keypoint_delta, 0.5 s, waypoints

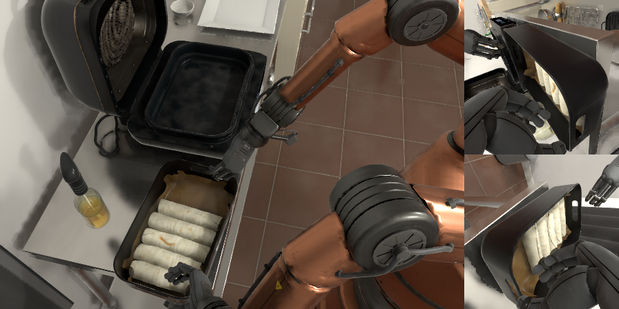R -18 772 519, -47 80 37, -42 16 -89, 30, tips 13 18 104, 18 61 105, 3 60 105, -10 61 102. L -112 772 228, -81 57 11, -19 -8 -98, 31, tips 13 -18 104, 18 -61 105, 3 -61 105, -10 -61 102. Camera 885, 0 81 58, 100 0 0

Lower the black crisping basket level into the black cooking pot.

R495537504494503487506498513t500507500i500491500m500491500r500490500 L497539503502501509497500487t500495500i500506500m500507500r500509500
